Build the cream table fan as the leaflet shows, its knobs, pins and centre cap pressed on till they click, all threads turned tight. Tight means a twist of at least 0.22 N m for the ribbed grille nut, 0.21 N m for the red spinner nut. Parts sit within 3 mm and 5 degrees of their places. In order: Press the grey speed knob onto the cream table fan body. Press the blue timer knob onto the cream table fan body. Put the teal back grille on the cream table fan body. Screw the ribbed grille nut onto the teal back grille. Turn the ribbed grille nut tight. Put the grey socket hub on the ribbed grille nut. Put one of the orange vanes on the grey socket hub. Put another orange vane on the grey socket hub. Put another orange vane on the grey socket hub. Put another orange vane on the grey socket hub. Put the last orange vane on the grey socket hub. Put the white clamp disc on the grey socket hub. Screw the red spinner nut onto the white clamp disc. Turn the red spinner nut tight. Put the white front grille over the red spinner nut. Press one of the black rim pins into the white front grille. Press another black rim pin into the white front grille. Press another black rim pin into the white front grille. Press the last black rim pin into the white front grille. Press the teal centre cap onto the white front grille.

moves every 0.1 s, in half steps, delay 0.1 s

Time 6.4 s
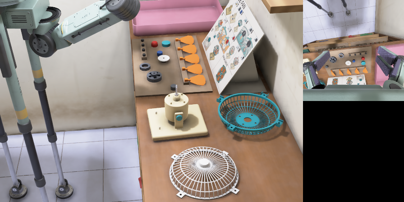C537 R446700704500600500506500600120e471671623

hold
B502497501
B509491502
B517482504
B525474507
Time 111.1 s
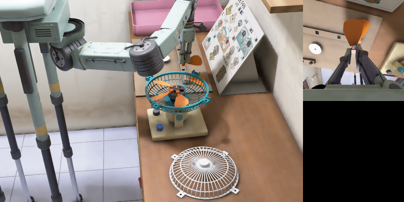C537 R525738644496600499534501406011e487690562

R488424398500462498500
R488430390500460498500e428480440
R490442388500458500500e424478446
R488454380500454498500e416484446
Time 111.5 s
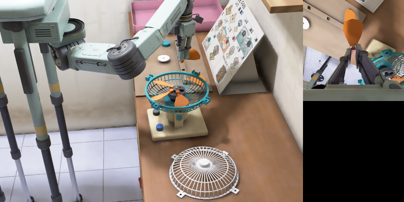C537 R523722621498600499560500420011e471684549

R486472378500452498500e412494446
R488496378502454498500e408496452
R490516390502460500500e420506460
R492524418500468500500e440508472
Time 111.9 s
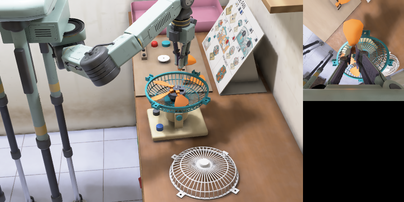C537 R520718594500600500584500445011e451684539

R494524448500478500500e456498484
R496516474e476494494
R500506492
hold
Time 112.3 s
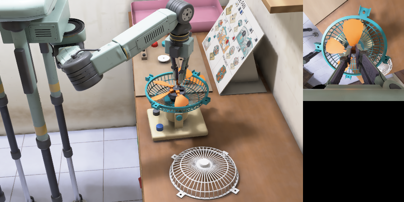C537 R518722584500600500590500457011e445684537

R500500500500498500500
hold
hold
R502506502
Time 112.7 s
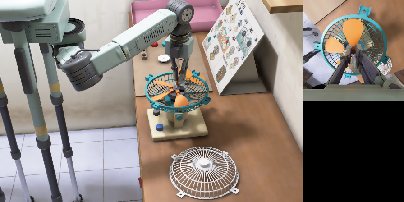C537 R518722584500600500591500458011e445684536

R502510502498500502500
R500512500
R498512498
R500510498
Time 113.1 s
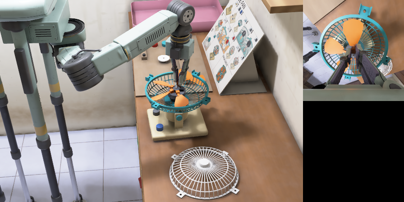C537 R519724584499600499591501458011e446685536

R500510500
R500510500
R500508500
R500504500
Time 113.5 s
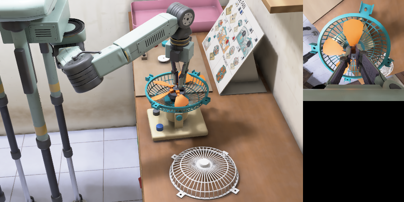C537 R519726584499600499591501458011e446686536

hold
hold
R500500500500500500510
R500500500500500500507
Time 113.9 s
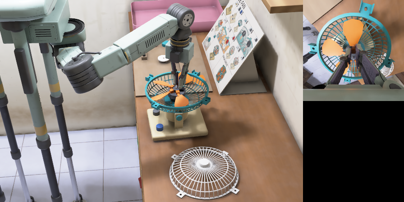C537 R519727584499600499591501458012e446686536

hold
hold
hold
hold
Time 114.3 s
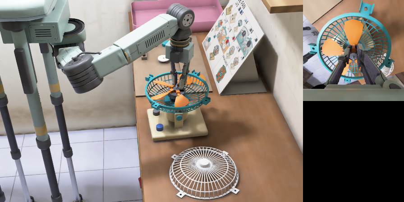C537 R519727584499600499591501458018e446686536

R500496502500502500500
R502478512500508500500
R506458530500516500504
R512452566498532500500
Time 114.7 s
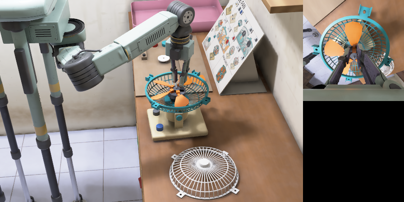C537 R519722587499600500588501452018e448683538

R518458600496550502500
R520482618496560502500e574458558
R522512624498564502500e590498552
R522544622500564502500e592516550
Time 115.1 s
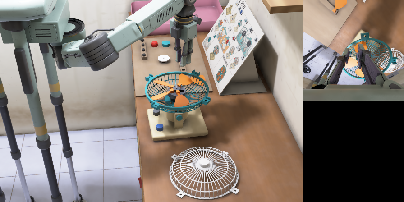C537 R523718612497600498560500420022e464674550

R520566610500558502500e586530548
R516588600500552502500e580544544
R514602588500546502500e568542540
R512606570500536500500
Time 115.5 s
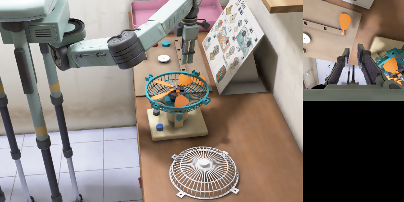C537 R527735634494600498525500403022e481682560

R510606556500530500500
R508588540500522500500
R504560524502512500500
R502532512502506498500
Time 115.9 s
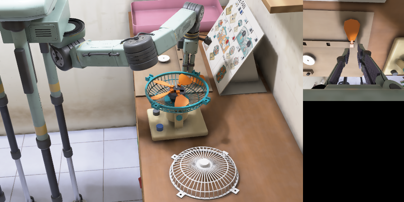C537 R529754643492600499508500400022e489688566

hold
R500500498
hold
hold
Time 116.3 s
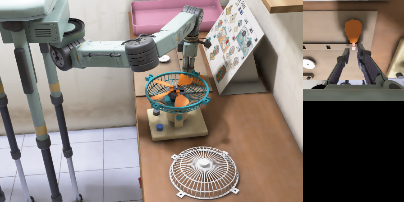C537 R529755643493600499507500400022e488688565

hold
R500510500
R502518502
R500522502
R500520500
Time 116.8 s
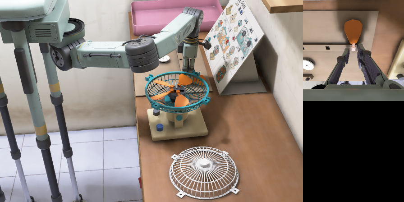C537 R529758644493600499507500400022e489690565

R500514500
R500508500
R498504500
hold
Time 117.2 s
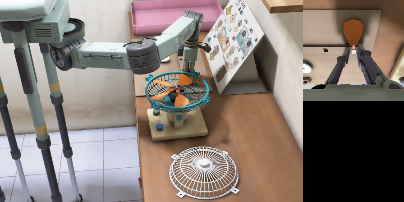C537 R529761644493600499507500400022e489691565

hold
R500500500500500500478
hold
hold
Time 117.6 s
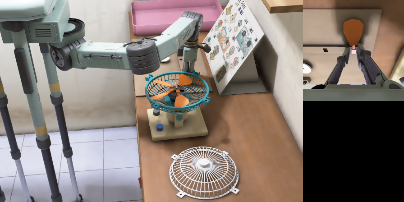C537 R529761644493600499507500400016e489691565

hold
hold
hold
hold
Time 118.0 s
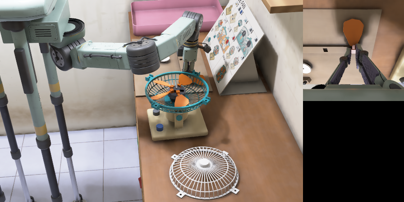C537 R529761643493600499507500400011e489691565

hold
hold
hold
R500486500
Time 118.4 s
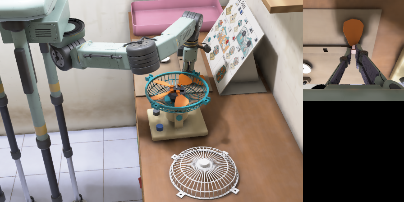C537 R529761643493600499507500400011e489691565

R500472498
R500460490
R498448480
R496426468500504500500
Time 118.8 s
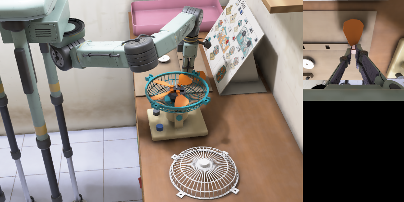C537 R529752641494600500507500400011e487687564

R496408458
R494398446500504498500
R494396436500506498500
R492404428500508500500
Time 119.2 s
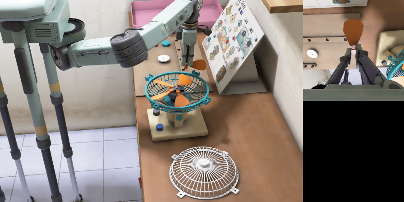C537 R528731630496600500503501400011e476677558

R492414420498508500500e446478468
R490428406498508498500
R488448394500508498500
R488478384500510498500
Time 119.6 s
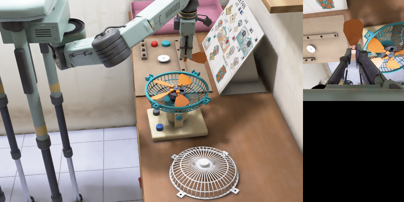C537 R525715610497600501497501400011e462674549

R488504382498512498500
R488524390498510496500
R488534400498508496500
R490532428500506498500
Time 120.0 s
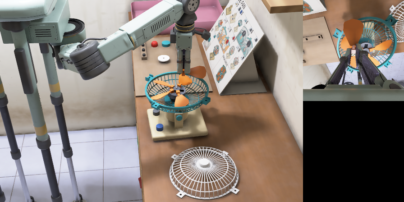C537 R522718586500600501490501401011e448680539

R494524452500504500500
R498514476498502500500
R500504492
hold
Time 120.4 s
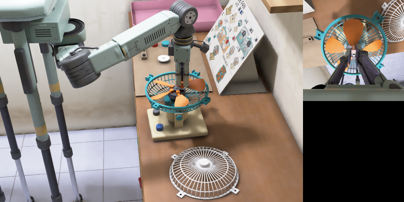C537 R521722579500600500488500401011e444682537

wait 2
R502506500502500500500
R502510500504500500500
R500512500
R498512500
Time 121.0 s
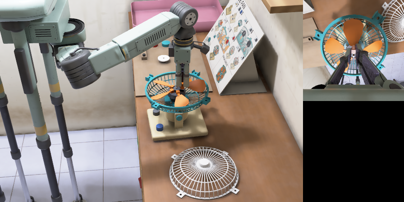C537 R522723579500600502488502401011e444684536

R498512500
R500510498
R500510498
R500510500
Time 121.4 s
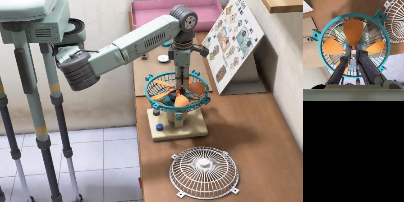C537 R521726579500600502488502401011e444685536

hold
hold
hold
R500500500500500500510
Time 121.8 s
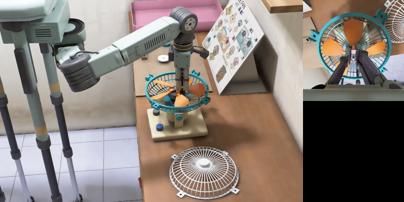C537 R521727579500600502488502401011e444685536

R500500500500500500507
hold
hold
hold
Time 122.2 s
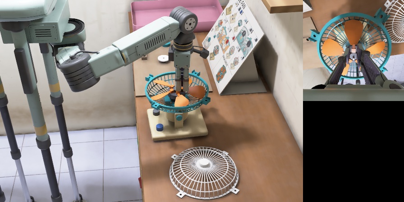C537 R521727579500600502488502401018e444685536

hold
R498480506
R498460516500500500540
R494456548500500500540
R488466582500500500540
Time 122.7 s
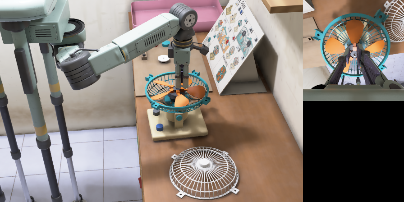C537 R521721582500600502488502401020e445681538

R484486610500500500540
R482502624
R482516632500500500500e564490534
R482526630e582512536
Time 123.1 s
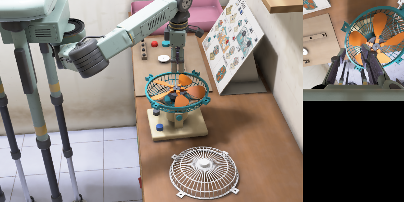C537 R518719606500600501488501401052e456676545

R482532628500500500500e588520542
R482538626e592524552
R482544626e588516562
R482548624e588520572
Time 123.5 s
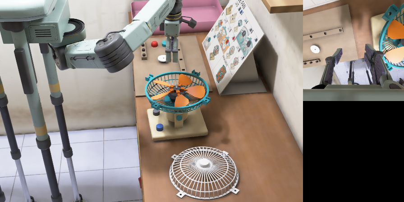C537 R514726634500600500488500401063e476679556

R482552622e588530578
R484556622e580524588
R484562618500500500500e568512594
R484568616e560512598
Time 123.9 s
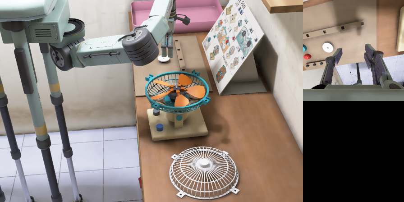C537 R510738661500600500488500401063e493683576

R486570606e552520594
R488568594
R492556572
R494540548
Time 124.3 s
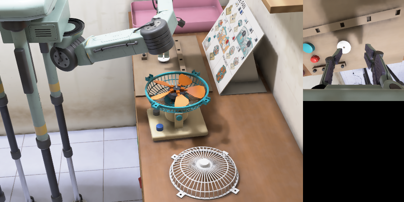C537 R507753683500600499488499401063e503687595

R498522524
hold
hold
hold
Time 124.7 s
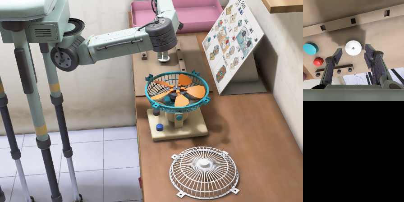C537 R506757688500600500487500401063e504689597

R502510502
R502518502
R502520500
R500518500
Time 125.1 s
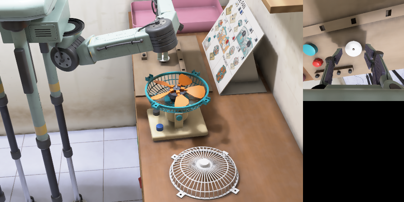C537 R507759688500600500488500401063e504690598

R500514500
R500510500
hold
hold
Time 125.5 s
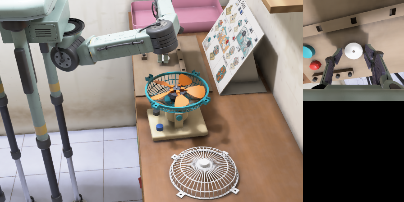C537 R506762688500600500488500401063e505691598

R500498500500500500460
R500500500500500500460
R500500500500500500460
R500500500500500500460
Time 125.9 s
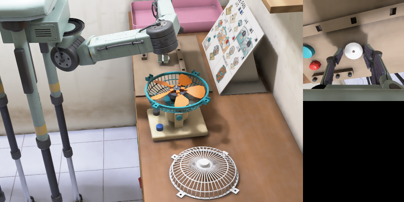C537 R506762688500600500488500401052e505691598

R500500500500500500490
R500500500500500500490
R500500500500500500490
hold
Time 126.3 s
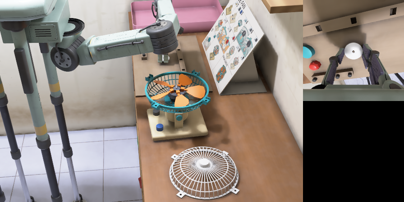C537 R506762688500600500488500401050e505691598

hold
hold
R500474498
R502446490
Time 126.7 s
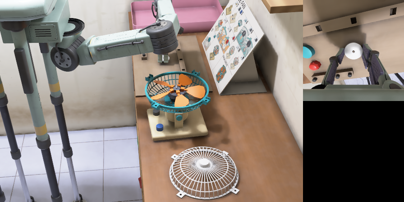C537 R506762688500600500488500401049e504690598

R504422464
R506412434
R508416410e460474416
R512424392e450482404
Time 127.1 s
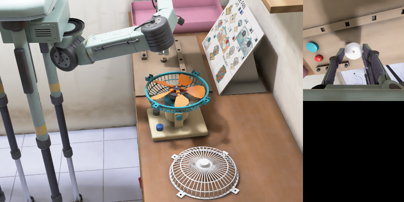C537 R507744678500600501488501401049e498683585

R512434384e444490404
R512440380e438496404
R512448378e436502410
R512454376e432506416
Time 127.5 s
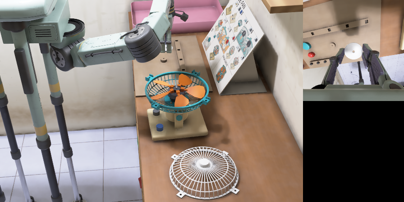C537 R510730653500600501488501401049e484682563

R512458374e430512422
R512462368e428518428
R514468370e420508434
R514472368e410490444
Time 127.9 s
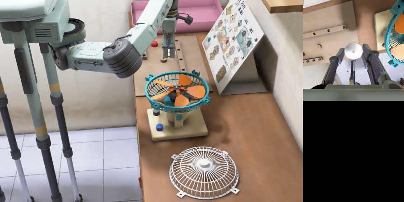C537 R512721625500600501488501401049e467685547

R512478368e414494452
R512486368e414490462
R514500374e426498470
R512510382e440514472
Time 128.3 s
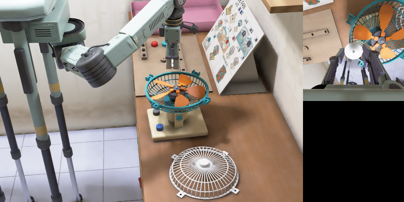C537 R515717596500600501488501401049e449683538

R510522414e456508482
R506528448e466494492
R504520476e480490498
hold
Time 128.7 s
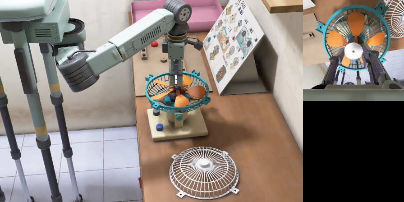C537 R517721580500600500488500401049e441684536

R500502498
hold
hold
hold
R500504502
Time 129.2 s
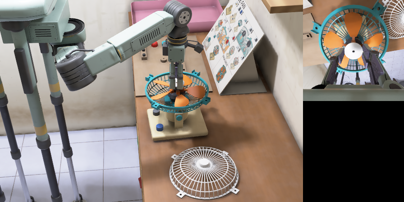C537 R517722580500600500488500401049e441684536

R498508500
R498512500
R500512500
R500512500
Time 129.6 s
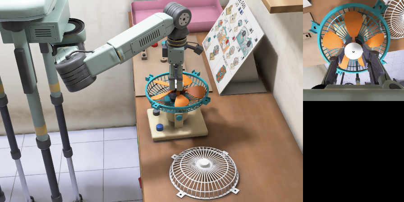C537 R516724580500600500488500401049e441685535

R500510500
R500510500
R500510500
hold
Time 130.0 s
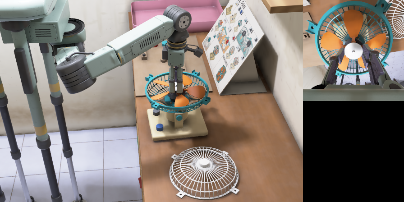C537 R516726580500600500488500401049e441686535

R500502500
hold
hold
hold
R500500500500500500510
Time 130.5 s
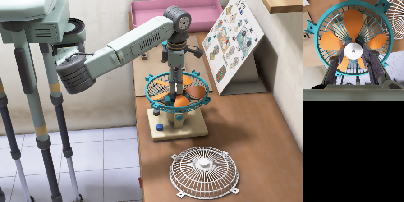C537 R516727580500600500488500401049e441686535

hold
hold
hold
hold
